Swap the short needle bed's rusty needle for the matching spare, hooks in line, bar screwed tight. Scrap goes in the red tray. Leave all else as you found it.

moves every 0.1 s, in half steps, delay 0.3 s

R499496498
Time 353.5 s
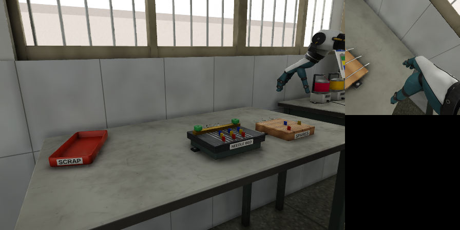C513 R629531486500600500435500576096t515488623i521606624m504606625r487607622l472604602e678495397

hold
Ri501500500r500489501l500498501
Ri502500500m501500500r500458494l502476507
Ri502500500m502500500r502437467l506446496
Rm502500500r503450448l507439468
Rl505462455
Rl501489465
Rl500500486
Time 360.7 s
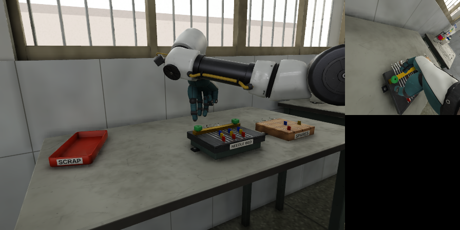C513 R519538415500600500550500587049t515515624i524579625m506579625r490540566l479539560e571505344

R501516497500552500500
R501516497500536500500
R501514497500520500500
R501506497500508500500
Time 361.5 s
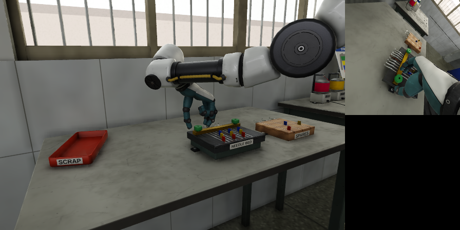C513 R518545415500600500589500545049t515515624i524579625m506579625r490540566l479539560e558494353

R503494496
R502494495
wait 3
R499498498
R499500498
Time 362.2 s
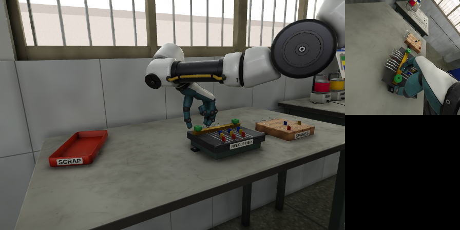C513 R519545415500600500589500545049t515515624i524579625m506579625r490540566l479539560e558495353

R499504498
R499506498
R499506498
R501506497
R501506497
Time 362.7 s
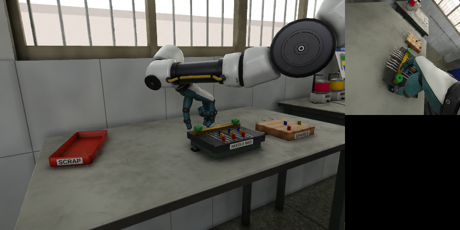C513 R518546415500600500589500545049t515515624i524579625m506579625r490540566l479539560e558494353

R501506497
R501506497
R501496497
hold
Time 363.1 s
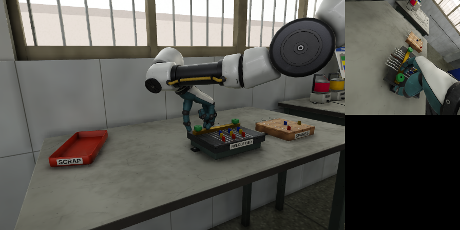C513 R518548415500600500589500545049t515515624i524579625m506579625r490540566l479539560e558494353

hold
hold
hold
hold
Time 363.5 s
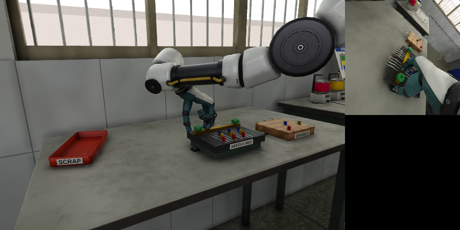C513 R518548415500600500589500545049t515515624i524579625m506579625r490540566l479539560e558494353

R502494499
R503492501t500506500i500494500m500495500
Rt500512500i500488500m500489500
Ri500488500m500489500
Rt500510500i500488500m500488500
Rt500509500i500495500m500490500
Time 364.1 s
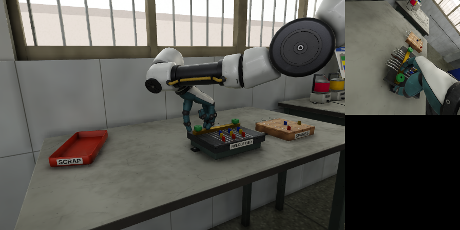C513 R518548415500600500589500545047t515516624i524578625m506578625r490540566l479539560e558494353

Ri500495500m500495500
Rt500502499m500499499
Rt501511496i499493498m500495497r500500498l500500498
Rt502517494i498490496m500492496r500500497l501500497
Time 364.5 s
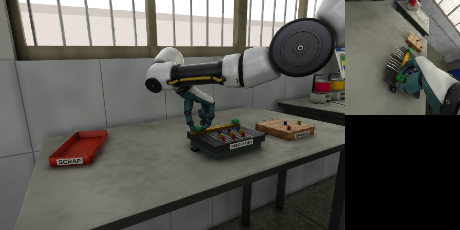C513 R518547416500600500589500545022t515527624i524565626m506565625r490540566l479539560e558494353

Ri498491497r500500497
Rt502518495i499490497m500491497r500500497l501501497
Ri499490497r500500497
Rr500500497l500500498
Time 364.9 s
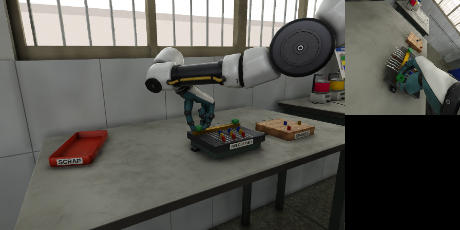C513 R518547416500600500589500545019t515529624i524563625m506563625r490540564l479539558e558494353

Rt503517495m499492497r500500497l500500498
R499496498500494500500
R500496500500482500500t503516495r500501497l500501498
R502496499499458503500
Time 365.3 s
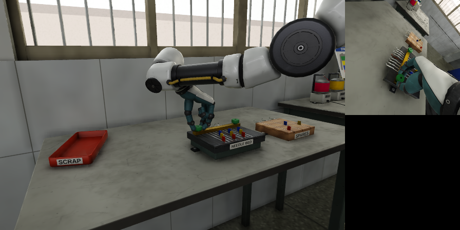C513 R518547415500600500589500545019t515529624i524563625m507563625r490540561l479540555e558494353

R502496499501428502500
R499496498501404502500t502519494i498489497m500492497r499501499l500501498
R499496498500388500500t501516496i498491498m500494498
R499496498500380500500t501515496r499501499
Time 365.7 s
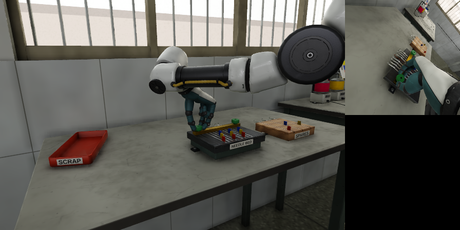C513 R518547416500600499582500557019t515529624i524563625m506562625r491541557l479541553e561497351

R501496497503378501500t502517495i498490497m500493497r500502499
R501498497503380501500t502520493i499489496m500492496
R501498497501382502500t502522493i499487496m500491496
R499496498500382500500
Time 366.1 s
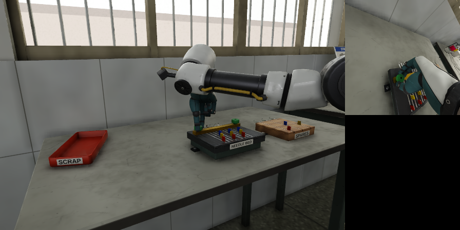C513 R518547416500600499512501599019t515529624i523563626m506562625r490542556l478542551e576508343

R499496498500386500500t501515496i498491497m500494498
R498496497500388500500t501518494i498489496m500493497
R500496496500390500500t502521493i498488496m500491497
R500496496500390500500t502522493m500491496
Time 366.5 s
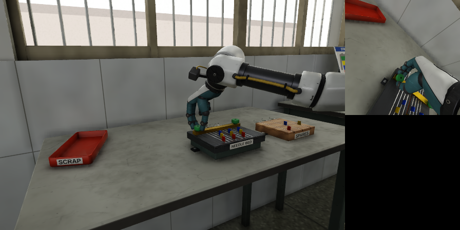C513 R519547416500600500435500576018t516529624i525563626m506562625r490543556l478542551e594513347

R500496496498392501500
R500496496498392501500
R503496496498388501500
R503496496498388501500
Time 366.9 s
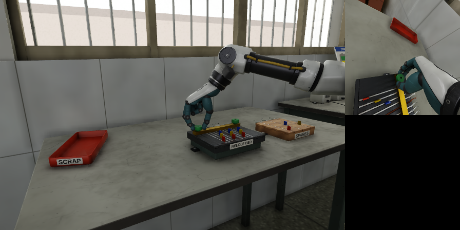C513 R518547416501600501401501510018t515529624i524563626m506562625r490543556l478542551e604509364

R501496497498390501500
R501496497500394500500t502518494i498489496m499492496
R502496495500416500500t501508498i499495499m500497499
R502494495500446500500t500499500i500501500m500501500
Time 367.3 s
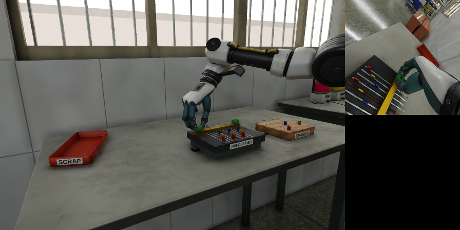C513 R518547416500600500421500438018t515530624i525563626m506562625r490543556l478542551e594500376

R503496496500484500500t500498500i500503500m500503500
R503496496502514499500t500496500i500505500m500505500
R503496498502550499500t500496500i500506500m500506500r500498504l500499503
R503496498500580500500t500496500r500499503
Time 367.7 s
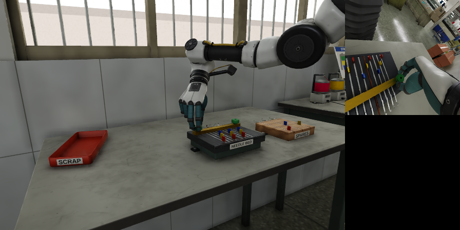C513 R518547416500600499461499408021t515527624i525564626m506563625r490543556l478542551e575489380

R503498496500602500500t500499500i499502500r500498507l501498506
R500496496500610500500r500500504
R498496497501612502500r500500504l500500503
R498496497501612502500r500500502l500500502
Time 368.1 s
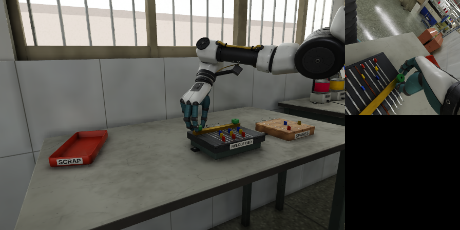C513 R519547416501600500429500430032t515523624i525570626m506569625r490542559l478540554e585495379

R498496497501610502500r500500502l500500502
R498496497501610502500
R499498498501610502500r500499501
R499498498502614499500r500499501
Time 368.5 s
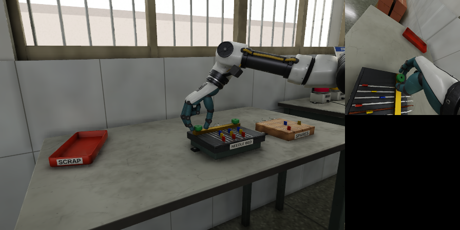C513 R519547416501600499400501500031t515524624i524570626m506570625r490541564l478539558e603505370

R499498498502616499500
R497496499502618499500
R499498498501620497500
R497496499501622497500
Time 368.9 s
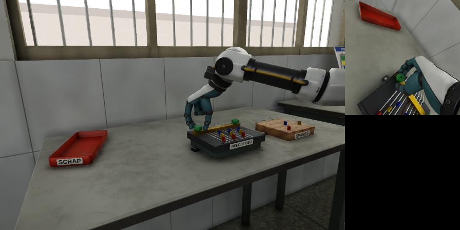C513 R519547416500600499428501570031t515524624i524570626m506570625r490540565l478539559e600512353

R498496497501622497500
R499496498501622497500
R499496498501618497500
R499494498501612497500
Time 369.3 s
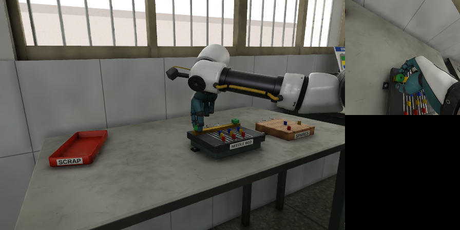C513 R519547416499600499503501600031t515524624i524570626m506570625r490540566l478539559e584511343

R498494497501600497500t500508500i500494500m500492500
R501494497501572497500t500510500m500490500
R503494496499538498500t500505500i500494500m500495500
R503494496500504500500t500501500i500496500
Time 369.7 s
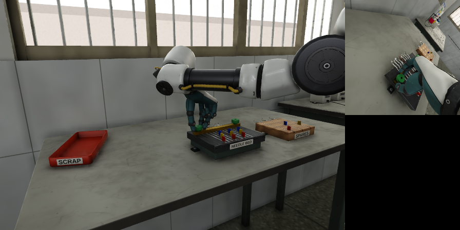C513 R518548416499600500574501567031t515524624i524570626m506569625r490540566l478539559e566502348

R501496497500472500500t501510497i499495498m500495498r500500499l501500499
R501496497500436500500t502519494i499492497m499491496r500500497l501500497
R501496497500408500500t502520493i499492497
R501496497501390502500t501516495i499493498m500493497r500500497
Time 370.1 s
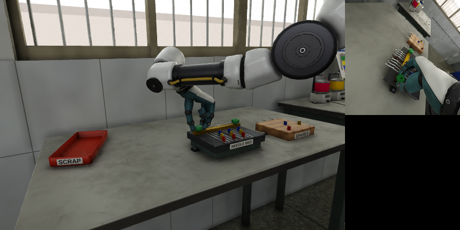C513 R518547416500600500586500551022t515527625i524564626m506564626r490540566l478539559e559495353

R502494499501384502500t500517495i499492498m500493497r500500497l500500498
R502494499503382501500t500519494i499490497m500491497l500500498
R502494499503380501500t500521493i498489497m500490496r500500497l500501498
R502494499501380502500t500522492l501501498
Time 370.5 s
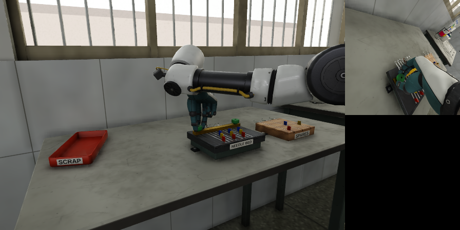C513 R518547415500600499538501592018t516530624i524564625m506563625r490540562l479539556e571505345

R500494500500382500500r500501497l500501498
R499494498500382500500l500501498
R499494498501386502500
R499494498499386503500r499501499l500501499
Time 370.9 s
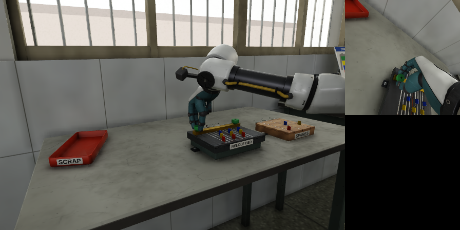C513 R518547416500600499457501590018t516530624i524564626m506563625r490540559l479540553e589513344

R501494497498388501500
R499494498498390501500
R499494498498392501500t499521493i499489496r500501499l500500499
R499494498498390501500
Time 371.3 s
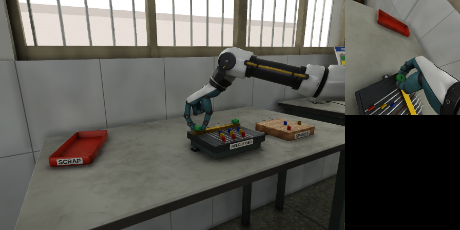C513 R518547416500600501409500542018t516530624i523564626m506563625r490541557l478541552e603511358

R499494498497386499500
R499494498497388499500
R501494497498392501500t500520493i498491497r500501500
R500494496498412501500t500510497i499496499m500495498
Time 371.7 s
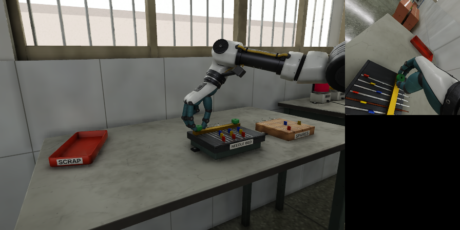C513 R518547416500600501409500458018t515530624i524563625m506563625r490542556l478542551e599503373

R500492496499440498500t500499500i500501500m500501500r500499500
R502492495499466498500t500498500i500502500m500503500r500499500
Rt499496500i500504500m500504500
R503494496t499495500i500505500m500506500r500499502l500499502
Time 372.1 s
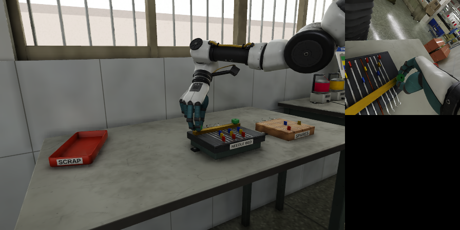C513 R518547416499600500450500413018t516530624i524564625m506563625r490543556l478542551e579492379

Rt499496500r500499504l501498505
Rt499498500l500499504
R501498497500502500500i499500500r500499506l501498504
R501498497500514500500l501499504
